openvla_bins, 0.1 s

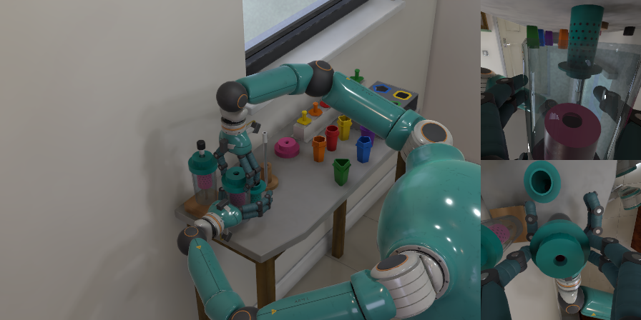R -8 45 1640, 5 81 58, 73 37 -57, 68, tips 0 -45 145, 12 41 147, -12 41 147. L 31 81 1710, 63 -49 61, -78 -34 53, 86, tips 0 52 146, 12 -50 147, -12 -51 147. Base. Camera 1972, -5 -81 -59

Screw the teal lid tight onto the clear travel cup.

128 128 128 128 128 128 108 128 128 128 128 128 128 128 128 128 128 128 128 128 128 128 167 128 123 130 128 130 129 128 131 129 128 128 128
